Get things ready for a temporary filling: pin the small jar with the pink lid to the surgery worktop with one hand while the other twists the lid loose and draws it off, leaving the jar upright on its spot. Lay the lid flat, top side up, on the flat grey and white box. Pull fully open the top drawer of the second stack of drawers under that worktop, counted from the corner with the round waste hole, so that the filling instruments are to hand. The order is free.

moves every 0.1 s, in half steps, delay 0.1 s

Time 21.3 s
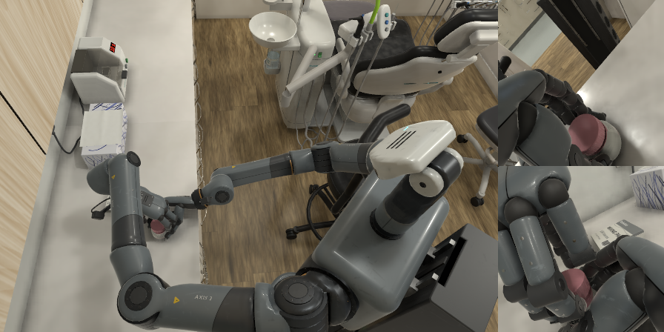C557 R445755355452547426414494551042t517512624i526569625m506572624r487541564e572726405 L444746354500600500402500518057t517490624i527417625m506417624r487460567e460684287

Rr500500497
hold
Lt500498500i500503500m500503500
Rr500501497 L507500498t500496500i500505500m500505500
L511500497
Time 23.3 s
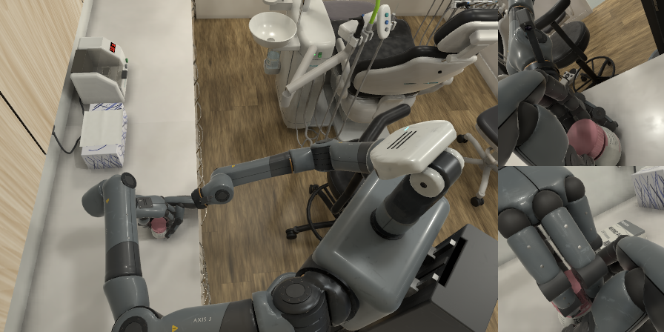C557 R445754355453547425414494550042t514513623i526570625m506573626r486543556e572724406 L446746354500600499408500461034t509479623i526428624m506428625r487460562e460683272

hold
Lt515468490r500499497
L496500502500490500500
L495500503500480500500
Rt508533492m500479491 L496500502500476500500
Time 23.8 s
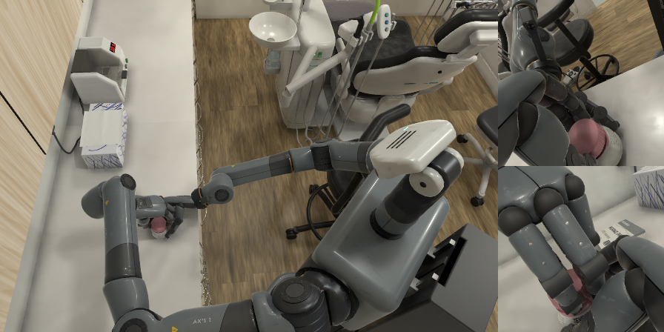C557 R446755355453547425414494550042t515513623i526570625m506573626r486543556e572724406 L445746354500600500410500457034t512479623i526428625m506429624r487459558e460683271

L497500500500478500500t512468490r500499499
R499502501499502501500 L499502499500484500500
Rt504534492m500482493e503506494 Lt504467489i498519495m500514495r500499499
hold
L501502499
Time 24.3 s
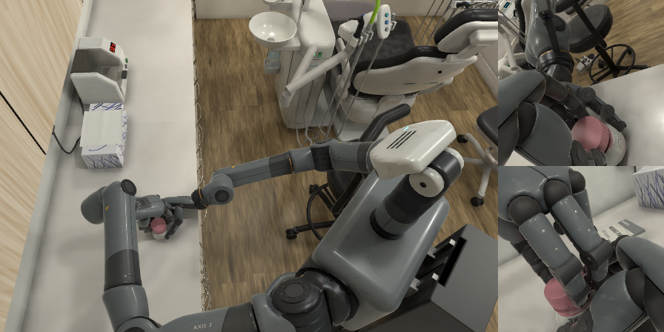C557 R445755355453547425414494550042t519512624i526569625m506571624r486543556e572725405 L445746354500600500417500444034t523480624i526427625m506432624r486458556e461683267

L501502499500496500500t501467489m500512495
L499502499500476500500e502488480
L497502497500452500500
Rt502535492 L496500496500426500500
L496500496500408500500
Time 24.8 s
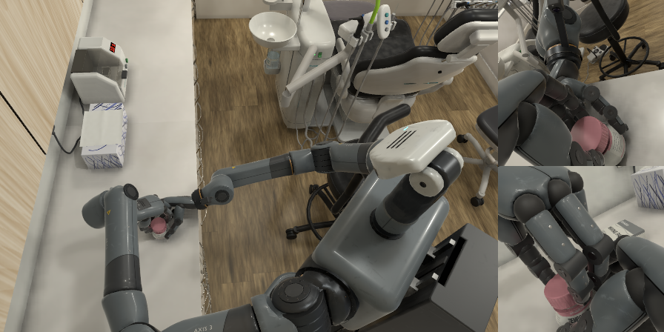C557 R445755355452547425414494551042t519512624i526569625m506571624r486543556e572726405 L445746354500600500428500430034t520480624i526427625m506431624r486457556e461681263

L496500496501410501500t502468490
L498500496501418501500
L497500497500422500500
L496500499500424500500e515502471
L496498499501424501500e519540469
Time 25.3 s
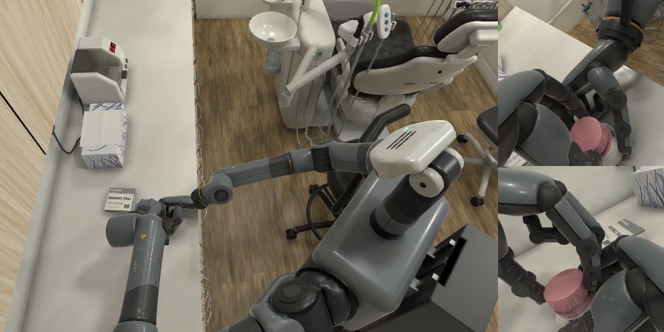C557 R445755355453547425414495551042t518511624i525568624m506571624r486543556e572725405 L445746353501600499497499400034t518480624i526427625m506430624r486457556e466674248

L497498497500418500500e520568478
L497498495500406500500
L497496497501404501500t502468490m500514495
L499496499501416501500
L499498499499436501500
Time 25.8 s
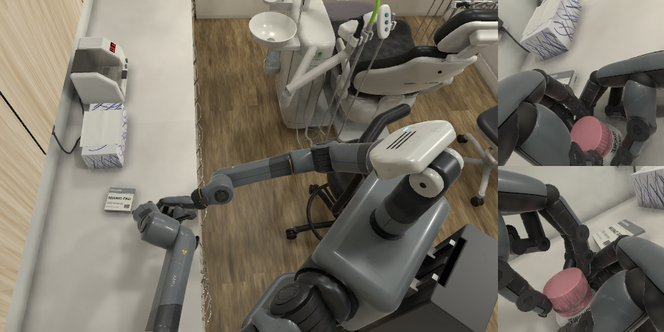C557 R445755355453547425414494551042t518512624i526569625m506571624r486543556e572725405 L444746352501600500568500427034t519479624i526427625m506431624r486457556e470688245

L499498499499456501500
L499498499499474501500
hold
hold
hold
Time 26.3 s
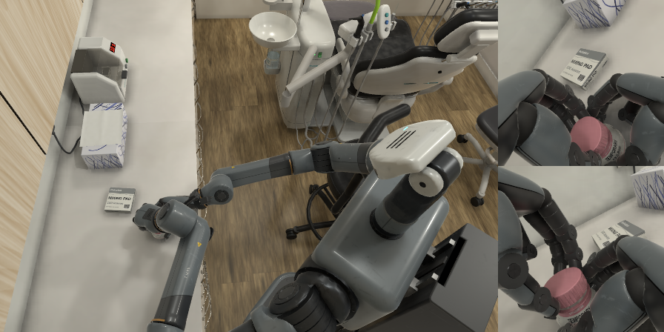C557 R445755355452547426414494551042t518512624i526569625m506571624r486543556e572725405 L445746352500600500590500457034t518479623i526427625m506431624r486457556e470695250

L500500500500500500500
Rt502536492i499483495m500483494
hold
hold
L499498499500498500500t502473492i499516496m500512495
L497498500499494501500t501488498i499507499m500505498
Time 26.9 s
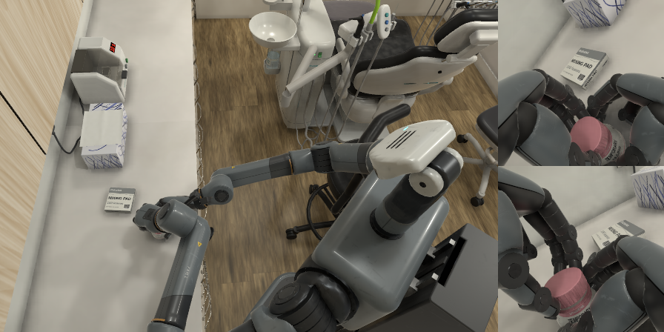C557 R445755355452547426414494551042t518512624i526569625m506571624r486543556e572725405 L445746352501600500590500457034t518479623i526427625m506431624r486457556e470695250

L497498500499492501500t500501500i500499500m500499500
L497496500t500501500
L500492500500504500500t500501500i500498500m500498500
Rt501535492 L500486500500516500500t500501500i500498500m500498500
L500484503500536500500t500503500i500496500m500495500r500500501
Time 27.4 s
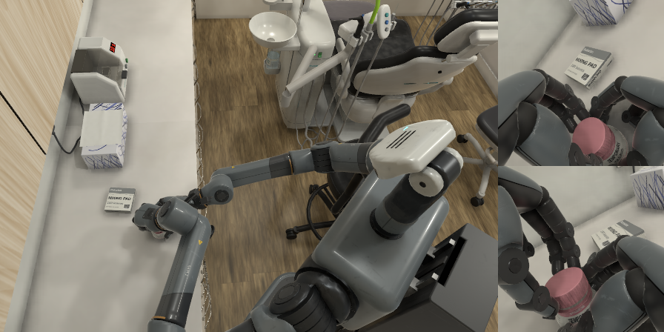C557 R445755355452547426414494551042t518512624i526569625m506571624r486543556e572725405 L444745352500600500592500460039t518483624i526425625m506429625r486457556e469696251

L500484503500556500500t499508500i501491500m500490500r500501505
L500490503500578500500m500490500r500503506
L501494501500592500500t499504500i500496500r500502507
L500496503501592501500r500501505
L500498503503586500500r500500504e490444502
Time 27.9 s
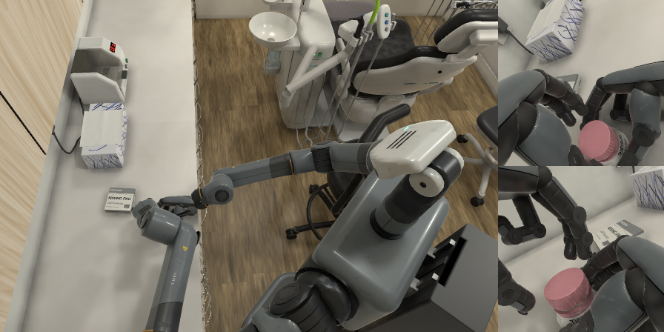C557 R445755355452547426414494551042t517512624i525569625m506571624r486543556e572725405 L445742353500600499556499417056t517490624i527416625m506418625r487460562e470685244

L499500501501582499500r500500503
L497500500500580500500
L500500500500582500500
L501498501501590499500
L503500503500598497500
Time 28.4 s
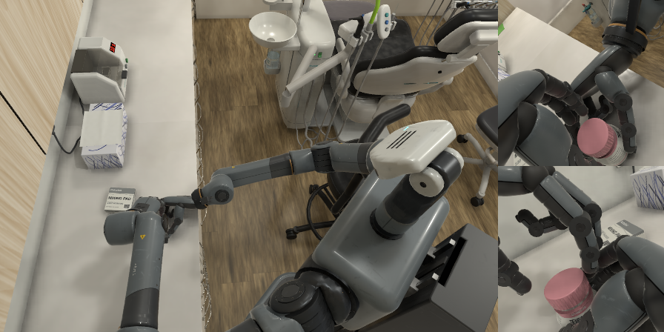C557 R445755355452547426414494551042t517512624i525569625m506571624r486543556e572725405 L444742353499600499483499402056t517490624i527417625m506417625r487460567e467677248

L502500504500602497500
L503504503500602500500
L503506503500602500500
L503510500499600499500e484506599
L501512501499590499500e490496590
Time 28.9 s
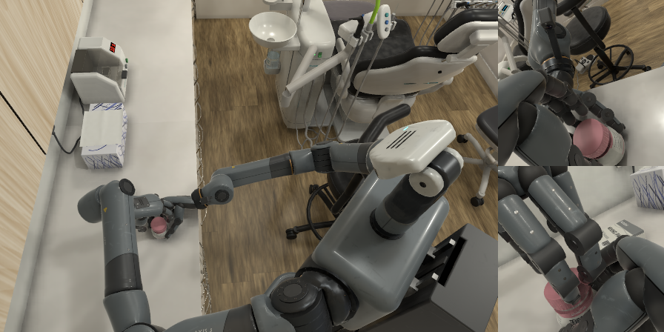C557 R445755355452547426414494551042t517512624i525569625m506571624r486543556e572725405 L444743353499600501411500454056t517490624i527417625m506417625r487460567e461686268

L500512503497576500500e497498572
L501510501497554500500
L501506501499534501500
L501504501500518500500
hold
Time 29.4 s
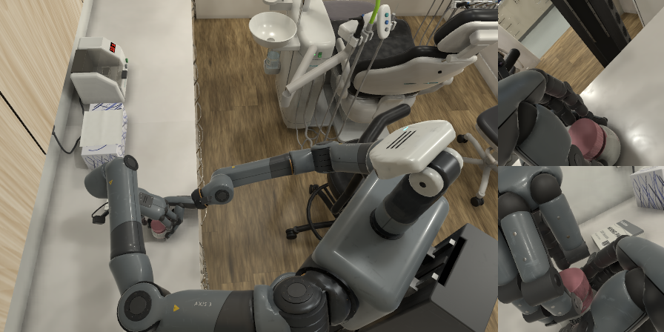C557 R445755355452547425414494551042t517512624i525569625m506571624r486543556e572726405 L444745353500600500401500512056t517490624i527417625m506417625r487460567e460686284

L500500500
Rt504535492
Lt500498500i500502500m500503500
Lt500495500i500504500m500505500
Li500504500m500505500
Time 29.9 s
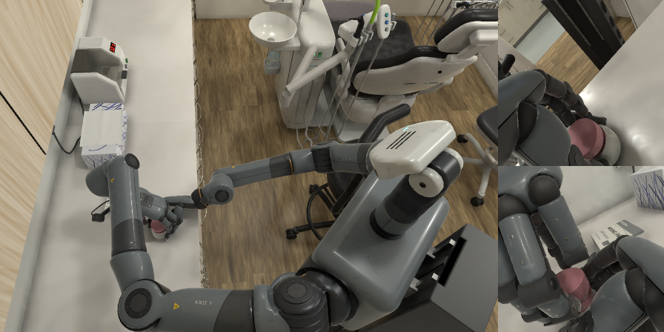C557 R445755355452547426414494551042t517512624i525569625m506571624r486543556e572726405 L444745353500600500401500515054t517489624i527418625m506419625r487460567e460686285

Lt500496500i500505500m500505500
Lt500496500i500505500m500505500
Lt500496500i499506500m500501500
Lt500496500i499506500m500499500
Lt500496500i500502500
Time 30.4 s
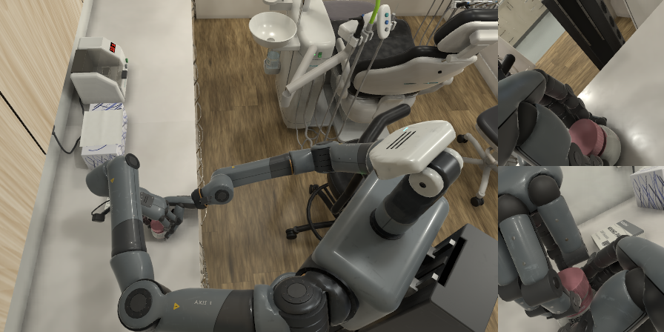C557 R445755355452547426414494551042t518512624i526569625m506571624r486543556e572726405 L445745353500600500401500515042t517483624i526425625m506423625r487460567e460686285

Lt500496500
Lt500495500
Lt500499500i500503500m500501500
Lt501493499i499507499m500505499r500500499
Lt501486497i499511498m500508498r500500497
Lt502480495i499513497m500510497
L500500500500498500500t501483496i499511498m500507498r500500497
L501500499500486500500i499512498m500508498r500500497
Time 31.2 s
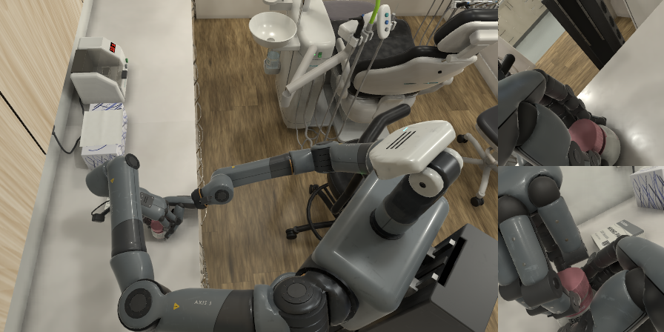C557 R445755355452547425414494551042t518512624i526569625m506571624r486543556e572726405 L444745353500600500401500515036t517478624i526427625m506424624r487460564e460686285

L503500500500472500500r500500497
Rt502535492 L501498499500452500500i499511498r500500497
L501500499500432500500
L500500500500416500500t503483496r500500497e504488423
L499498499501406499500t503481495i499512497m500509498
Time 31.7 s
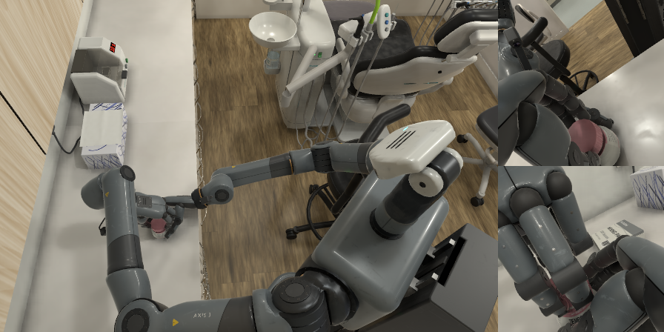C557 R445755355453547425414494551042t518512624i526569625m506571624r486543556e572726405 L445745353500600499404500473036t516478624i526427625m506425624r487460560e460686276

L497498500503402500500t504478495i499513497m500510498r500499498
L497498500503400500500t503476493i499515496m500511497
L497498500500400500500t503477494r500499499
L497498500500400500500r500499499e520458435
L497498500501408501500i499515497r500499499
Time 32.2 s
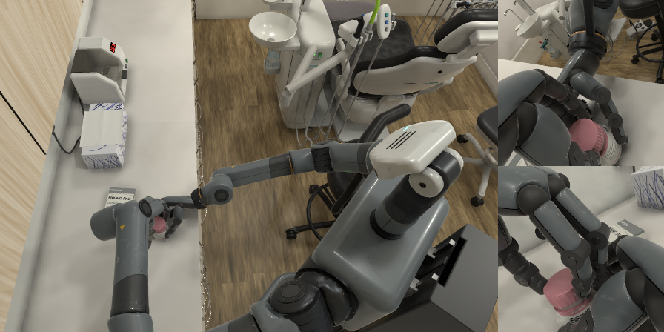C557 R445755355453547425414494551042t518512624i526569625m506571624r486543556e572725405 L445745353500600499454499411035t517478623i526427625m506425624r487459558e464681254

L497498500503416503500e520486456
L497498500501418501500e522534466
L497498500503414500500e527574473
L496498499501412501500t502477494i499514497m500509498r500499500
L496498499501418501500t501476493m500510497
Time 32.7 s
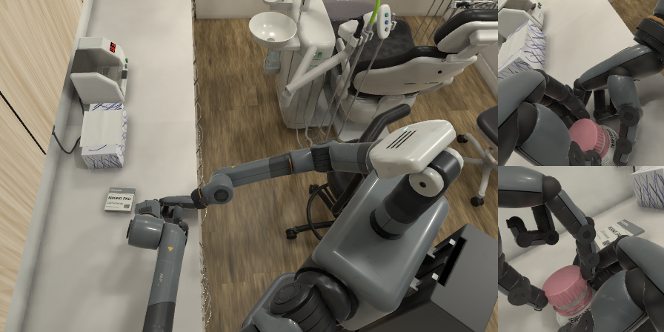C557 R445755355453547425414494551042t518512624i526569625m506571624r486543556e572725405 L445745353501600500532499405035t518478624i526427625m506426624r487458557e470684243

L496494502501432501500
Rt500535492 L497492500500452500500
L497488500499470501500
L497488500499482501500
L497488500499490501500
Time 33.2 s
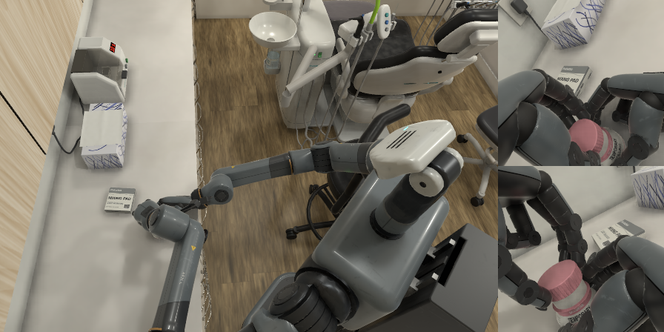C557 R445755355453547425414494551042t518512624i526569625m506571624r486543556e572725405 L445743353500600501577500436035t517478623i526427625m506426624r486457557e471694246

L500494500t502478494m500509497
Lt502484497i499511498m500507499
hold
Lm500507498
Rt501522497i499490498m500489497 L500498500t503483496
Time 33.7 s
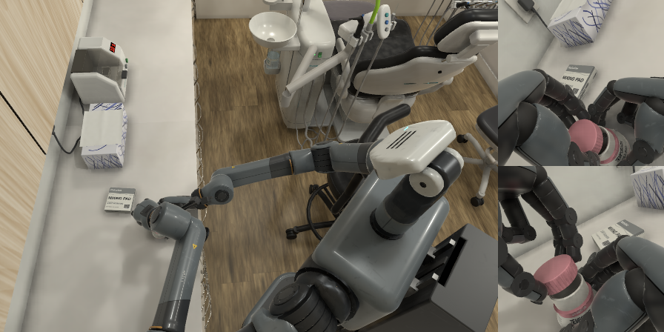C557 R445755355452547425414494551042t516512624i526569625m506571625r486543556e572725405 L445742353500600500579500439036t516479624i526427625m506425625r486457557e471694247

Rt500504500i500498500m500498500 L500494500
Rt500499500i500501500m500501500 L497486503500502500500
Rt500499500i500501500m500501500 L491478508500508500500
Rt500499500i500502500m500502500 L478472515500518500500
R501500501t500498500i500502500m500502500 L463472529499530499500
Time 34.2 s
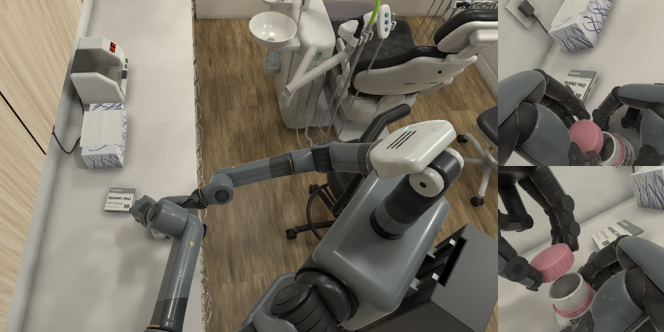C557 R445755355452547426414494551046t516509624i526571625m506573625r486543556e572725405 L443738354500600500577500436036t517479624i526427625m506426624r486457557e470693247

R505498507t500495499i501511499m500508499r500499503 L450474538499540499500t502481496
R508494515t500492500i502518499m500513500r500498506 L440482546500548500500t502479494i499512497m500508498
R516488525t500491500i502518500m500515500r500497507 L438490549501550501500t502476494i499513497m500509498
R523480534t500496500i501511500r500499506 L438498549501550501500i499514497
R529472545497502500500t501500500i500503500r500500504 L439504547500550500500
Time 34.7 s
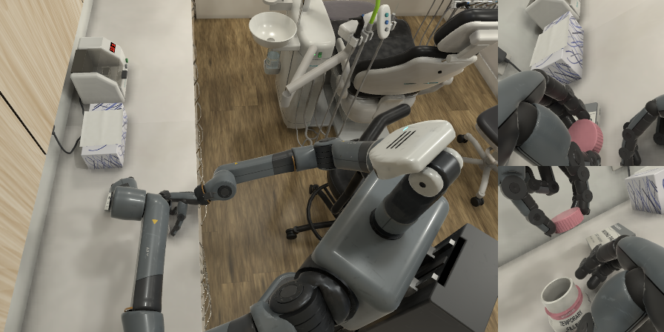C557 R448753359452547426414494551072t516501624i527590625m506588625r487540563e575725407 L429733365500600499545499411035t517478623i526427625m506425624r486457557e465689256

R533460551493506496500r500500503 L440508546500548500500t503476493m500510497
R536452556488510495500r500500502 L444510544501546501500
R539446562484514494500t500501500e556500521 L454510537500540503500
R542448570478518491500e560500516 L466508526500530503500
R544460580471522490500e563500513 L481504515501518501500
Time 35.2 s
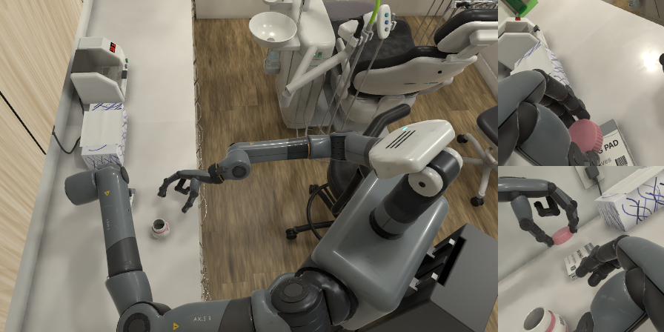C557 R457741375447541426419503559072t517502624i528591625m506591625r487540566e587723415 L414736376501600499506499400035t516478623i526427625m506425624r486457557e461689276

R548478591465526488500e564502509 L491500508501508501500
R549494598461532484500
R550502603457536483500 Lt503481496i499512497m500508498
R550506606455538484500 Lt503483497i499511498m500507499
R550508606455538484500
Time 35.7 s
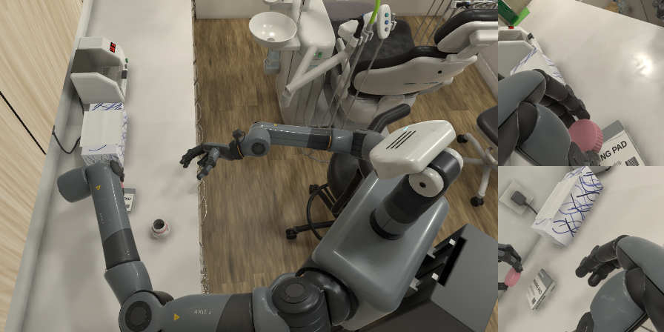C557 R470737401431524432441536572072t517502623i528591625m506591625r487540567e604724417 L413736378500600500500500400036t517478623i526427625m506425624r486457557e461689282

R550508606457538483500
R550508606455538481500
R549506608454538483500
R548508605457536483500e524490503
R545512599457536483500
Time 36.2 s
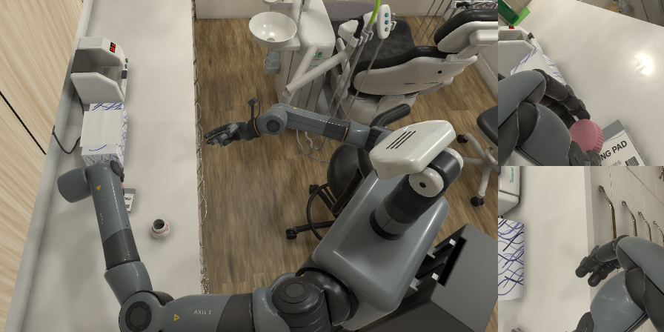C557 R483739430413512452475573564072t517502623i528591625m506591625r487540567e616721417 L412736378500600500500500400036t517479624i526427625m506425625r486457557e461689281

R536524591457538483500
R526544576458538484500
R512564559458536484500
R500584545459534482500
R491594535461532484500
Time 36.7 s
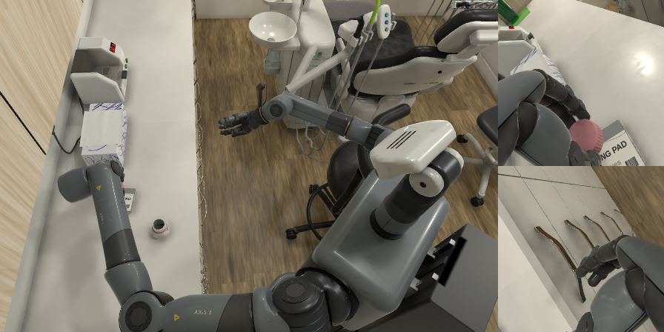C557 R489748451404512476503593536072t517502623i528591625m506591625r487540567e616720418 L413736378500600500500500400036t517479624i526427625m506425625r486457557e461689281

R487594529465530485500
R486586522469528486500
R481572515480520490500 L500500500
R478558507487512494500 Lt501482496
R477540501
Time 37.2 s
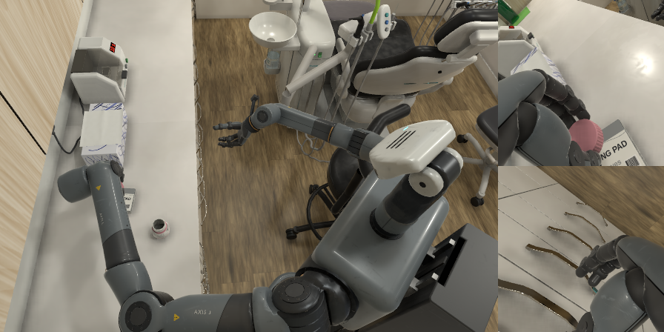C557 R485773459402520497520598502072t517502623i528591625m506591625r487540567e603724417 L412736378500600500500500400036t517479624i526427625m506425625r486457557e461689281

R484524499
R493510499
hold
hold
hold
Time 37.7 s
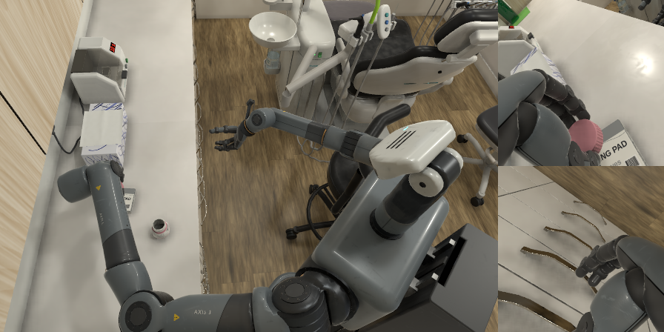C557 R482777459402521498521598501072t517502623i528591625m506591625r487540567e598725416 L412736378500600500500500400036t516478624i526427625m506425625r486457557e461689282

R494500500t500505500i500496500m500496500 L499508499
R486502501t500511500i499490500m500490500 L497518500
R475504501t500512500i499488500m500488500 L496530499
R467506500500502500500t500512500i499488500m500488500 L496540499
R462504501t500510500i499488500m500488500 L497544497
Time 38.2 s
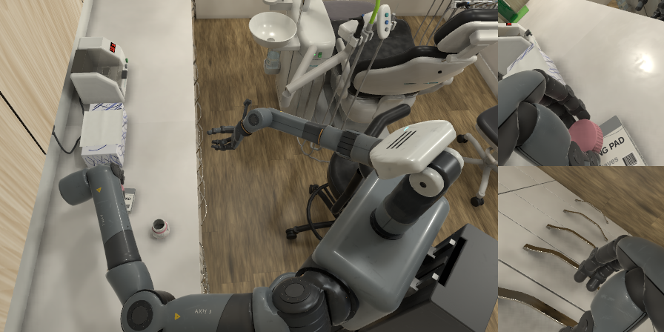C557 R478778460402521498521598501052t517512624i527580625m506581625r487540567e594724416 L412740378500600500500500400036t516478624i526427625m506425625r486457557e461690282

R462506501t500509500i500495500m500494500 L497542497
R465504501t500502500i500495500m500494500 L499534499
R467506500t500502500 L500528500
R473504503t500499500i500499500m500499500 L500518500
R476504500t500506499i500496499m500497499r500500499 L500512500
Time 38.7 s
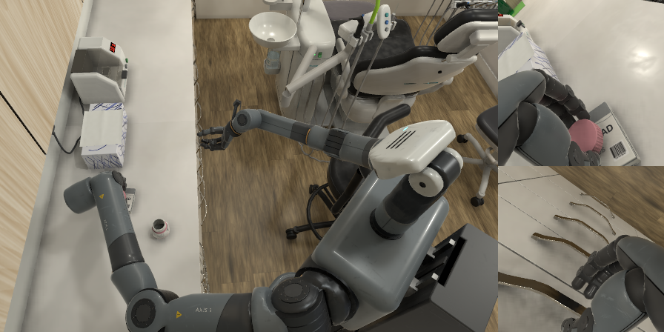C557 R470779460402521499521598501034t517520624i526571625m506571625r487540567e583722415 L411749377500600500500500400036t516478624i526427625m506425625r486457557e463694284

R479504500t500502500i500499500m500500499r500500501 L500510500
R480504498t500504499i500498499m500498499r500500499 L500508500
Rt500500501i500501500m500501500r500500501 L500504500
Lt503480495i499512497m500508497
Lt503478494i499513497m500509497
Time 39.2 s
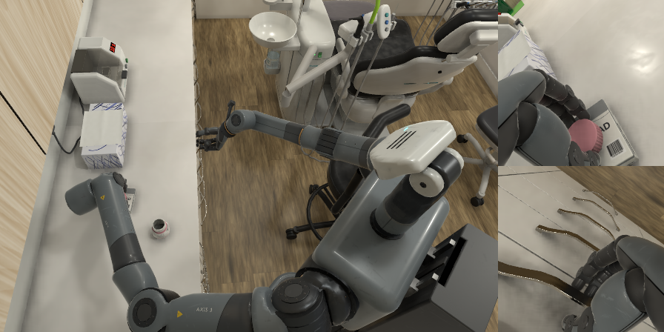C557 R464780460402521499521598501028t517524623i526569624m506569624r487540566e577720414 L411751377500600500500500400036t516478624i526427625m506425625r486457557e463695284

Lt503476493i499514496m500510496
Rt500504499i500499500m500498500 Lt502482496i499511498m500508498
Rt500507499i500496500m500496500 Lt501494499i500504499m500503499
L500500500t500501500i500499500m500499500
Rt500504500i500496500m500496500 L500498500t500501500i500499500m500499500
Rt500503500i500496500m500496500 L500496500t500502500i500498500m500498500
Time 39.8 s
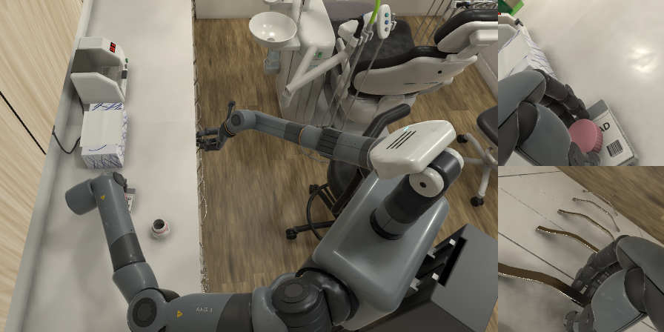C557 R464780460402521499521598501020t517530623i525566624m506566624r487540567e577720414 L411751377500600500500500400038t516480624i526426625m506424624r486457557e463695284

Ri500496500m500496500 L500488500t500502500i500498500m500498500
Rt500503500i500496500m500496500 L500478500t500506500i501494500m500494500r500501501
R500500500t500503500i500496500m500496500 L500464500t500511500i501490500m500489500r500501505
Rt500503500i500496500m500496500 L500452500506500500500t500512500i501489500m500490500r500503507
Rt500504500i500496500m500496500 L500446500516500501500t500508500i501493500m500494500r500502507
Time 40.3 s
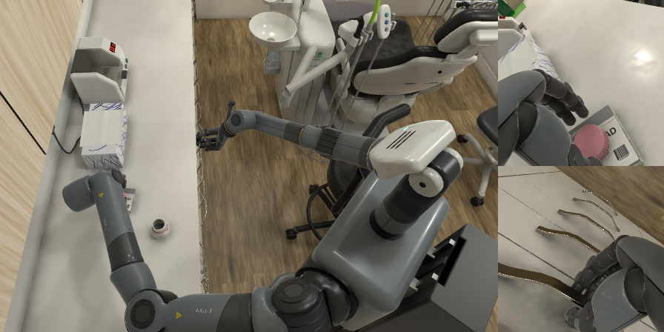C557 R464780460402521499521598501011t517533623i525561624m506560624r487540567e577720414 L411745378500600500500500400055t516488624i527418625m506416624r487458559e462694283

Ri500496500m500496500 L500446500525500499500m500499500r500501505e499494462
Rt500504500i500496500m500496500 L499446499533500500500r500500503
Rt500499500i500496500m500496500 L499448499537500501500r500500502
Ri500495500m500495500 L500452500538500499500
Rt500505498i500498499m500499499r500500499 L499456501534500498500
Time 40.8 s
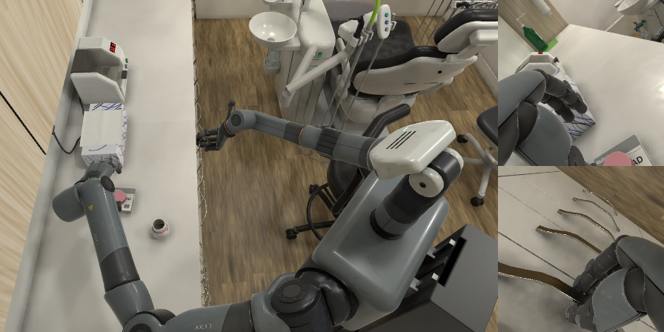C557 R464780460402521499521598501003t517535624i524556625m506554624r487540567e577720414 L411731379499596527500527404064t516494624i527413625m506413624r487460566e463693273

Rt501516495i499493497m500495497r500500497 L499468501523500499500
Rt503526490i499489495m500492495 L500482500514500499500
Rt503526489i499487494m500490495r500500497
Ri499486494r500500497 L500498500
R506504500499500499500t503521491i499486494r500500497
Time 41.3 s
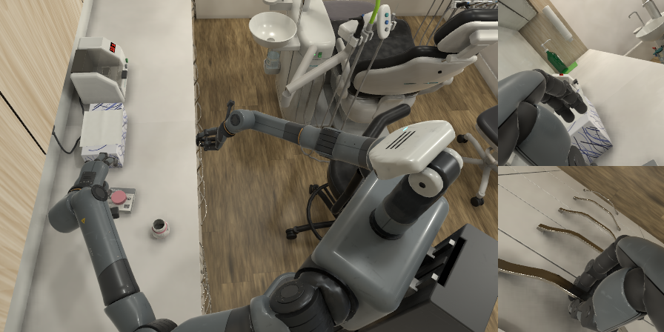C557 R464780460402521499521598501000t517542622i524554624m506549622r487540564e576720414 L411725379500591542500542409064t516494624i527413625m506413624r487460566e464696269

Rr500500497
Rr500500497
Ri499486494
Rr500501497
hold
L503498503
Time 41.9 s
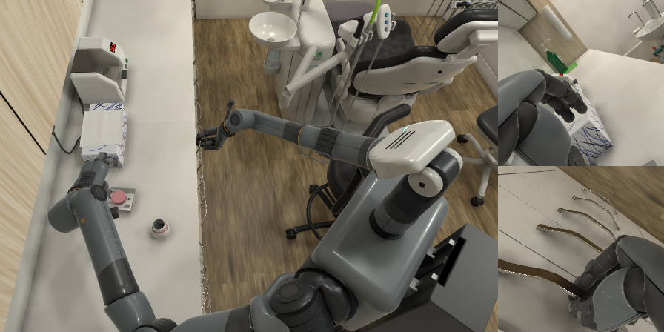C557 R464780460402521499521598500000t517542622i524554624m506549622r487541559e576720414 L411725379500591542500542409064t516494624i527413625m506413624r487460566e464696269

Rr500501499
hold
hold
R511504502
R519504503
R534506504 L503500500
